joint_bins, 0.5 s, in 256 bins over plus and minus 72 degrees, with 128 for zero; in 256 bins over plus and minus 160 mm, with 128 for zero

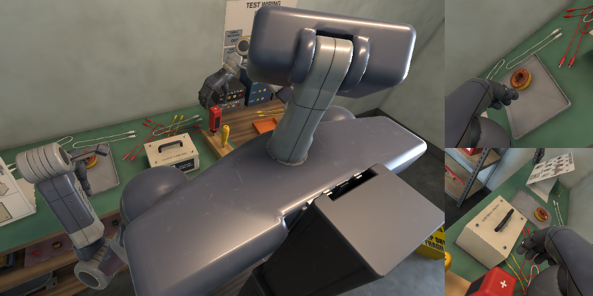R joints 34 77 -54 68 100 -98 -58, 529 -142 254, 0 6 -100, -4 100 6, 78, tips 15 0 125, 21 93 125, 4 94 125, -12 94 122, -28 95 107. L joints 65 41 -27 120 45 -115 -3, 393 369 218, 0 0 -100, -100 0 0, 96, tips 15 12 123, 21 -106 124, 4 -106 125, -12 -107 122, -28 -105 102. Torso joints 530. Base. Camera -118 230 789, 57 -38 -73, -48 -87 8

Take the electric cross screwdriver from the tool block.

131 112 119 132 120 138 119 208 128 128 128 128 128 128 128 128 128 128 128 128 128 128 128 128 128 128 128 128 128 128 255 128 128 128 128 128 128 128 128 128 128 128 128 128 128 128 129 128 128 128
